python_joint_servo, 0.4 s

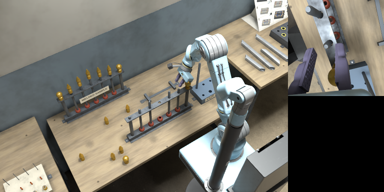R joints -3 26 -17 119 33 59 31, 493 8 291, 7 47 -88, 99 -13 1, 31. Torso joints 581. Base. Camera -380 672 1562, 55 -28 -79, -52 -85 -6
arm.servo_j([-0.049, 0.462, -0.304, 2.078, 0.581, 1.028, 0.545])
arm.gripper.move(0.031)
torso.move(0.581)
base.move(0.000, 0.000, 0.000)

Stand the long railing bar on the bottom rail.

arm.servo_j([0.135, 0.540, -0.319, 1.864, 0.360, 1.279, 0.402])
